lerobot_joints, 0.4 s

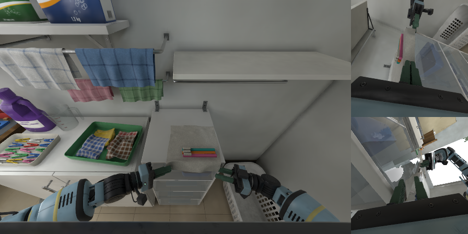R joints 16 48 -31 92 149 -55 -106, 373 -197 840, 26 97 0, -94 25 21, 25. L joints 40 48 -67 119 34 -6 102, 371 33 882, 42 -88 -23, -22 15 -96, 2. Torso joints 472. Base. Head 0 43. Camera 152 0 1398, 73 0 -68, 0 -100 0
{"right_j1.pos": 16.1, "right_j2.pos": 47.8, "right_j3.pos": -30.7, "right_j4.pos": 91.9, "right_j5.pos": 149.1, "right_j6.pos": -54.9, "right_j7.pos": -105.7, "right_grip.pos": 23, "left_j1.pos": 39.7, "left_j2.pos": 48.2, "left_j3.pos": -67.1, "left_j4.pos": 119.2, "left_j5.pos": 34.3, "left_j6.pos": -5.8, "left_j7.pos": 101.8, "left_grip.pos": 2, "t1.pos": 472.3, "forward.pos": 0.0, "left.pos": 0.0, "turn_left.pos": 0.0, "pan.pos": 0.0, "tilt.pos": 42.9}

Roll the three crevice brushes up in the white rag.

{"right_j1.pos": 16.1, "right_j2.pos": 47.8, "right_j3.pos": -30.7, "right_j4.pos": 92.0, "right_j5.pos": 149.0, "right_j6.pos": -54.8, "right_j7.pos": -105.7, "right_grip.pos": 0, "left_j1.pos": 39.7, "left_j2.pos": 48.2, "left_j3.pos": -67.1, "left_j4.pos": 119.2, "left_j5.pos": 34.3, "left_j6.pos": -5.8, "left_j7.pos": 101.8, "left_grip.pos": 0, "t1.pos": 472.1, "forward.pos": -0.1, "left.pos": 0.1, "turn_left.pos": 0.0, "pan.pos": -0.1, "tilt.pos": 42.9}
